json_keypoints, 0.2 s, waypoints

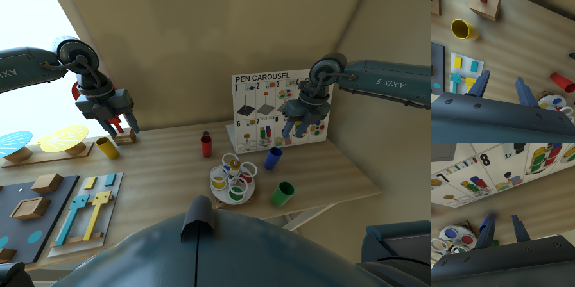R 444 -298 135, 1 1 -100, 0 -100 -1, 38. L 466 246 171, 1 -1 -100, 18 -98 1, 57. Base. Head -5 47. Camera 109 -7 471, 68 -6 -73, -9 -100 0
{"right": {"points": [442.4, -298.9, 254.8, 443.4, -269.4, 134.9, 443.7, -327.2, 134.6]}, "left": {"points": [465.2, 247.4, 290.7, 473.1, 208.5, 171.2, 459.0, 283.8, 170.3]}, "base": [0.0, 0.0, 0.000], "head": [-0.086, 0.820]}

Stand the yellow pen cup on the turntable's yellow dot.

{"right": {"points": [442.4, -298.6, 254.9, 443.4, -269.2, 135.0, 443.7, -327.0, 134.8]}, "left": {"points": [483.4, 296.5, 289.2, 494.2, 258.5, 169.5, 474.4, 333.1, 168.9]}, "head": [-0.084, 0.819]}
